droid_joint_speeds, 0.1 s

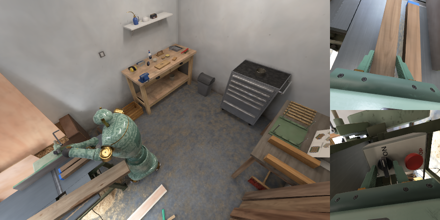R joints 38 30 -100 69 -93 -66 86, 427 -77 630, 72 69 0, 0 0 -100, 42. L joints 119 4 -131 122 105 -111 20, 449 140 858, 52 50 -69, 69 -72 0, 54. Torso joints 247. Base. Camera -526 711 2236, 7 -65 -75, -100 -1 -8

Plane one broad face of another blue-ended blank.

[0.00, 0.00, 0.00, 0.00, 0.00, 0.00, 0.00, 0.62, 0.14, 0.31, -0.27, 0.59, -0.25, 0.03, 0.28, 0.60, 0.000, 0.000, 0.000, 0.00]
